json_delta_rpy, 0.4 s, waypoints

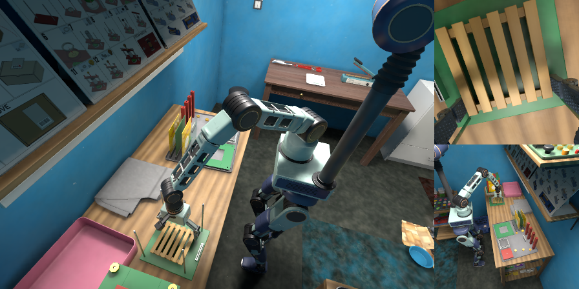R 420 385 16, -7 2 -100, 100 -7 -7, 138. Base. Camera 209 768 928, 16 -71 -68, -96 -28 7

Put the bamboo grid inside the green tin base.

{"arm": {"position": {"x": -1.8, "y": 0.5, "z": 1.3}, "rotation": {"roll": 0.6, "pitch": 3.6, "yaw": 0.0}}, "base": {"forward": -0.1, "left": -0.1, "turn_left": 0.0}}
